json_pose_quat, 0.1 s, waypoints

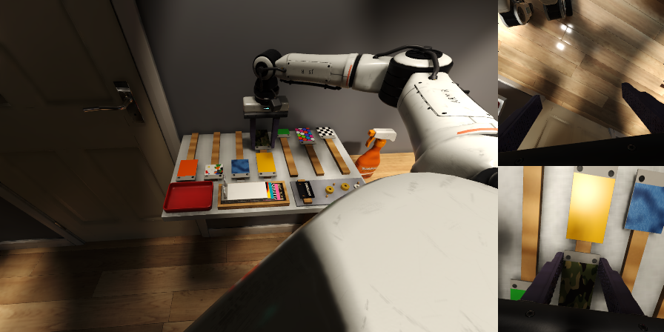R 504 -433 24, 0 0 -100, 60 80 0, 55. L 405 245 254, 0 0 -100, 0 100 0, 128. Base. Head -40 46. Camera 131 -52 462, 53 -45 -72, -65 -76 0
{"right": {"position": [0.504, -0.433, 0.024], "rotation": [0.002, 0.314, 0.949, -0.001], "gripper": 0.055}, "left": {"position": [0.405, 0.245, 0.254], "rotation": [0.000, 0.000, 1.000, 0.000], "gripper": 0.128}, "base": [0.000, 0.000, 0.000], "head": [-0.706, 0.801]}

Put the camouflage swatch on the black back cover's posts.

{"right": {"position": [0.504, -0.433, 0.028], "rotation": [0.002, 0.316, 0.949, -0.002], "gripper": 0.044}, "base": [0.000, 0.000, 0.001]}
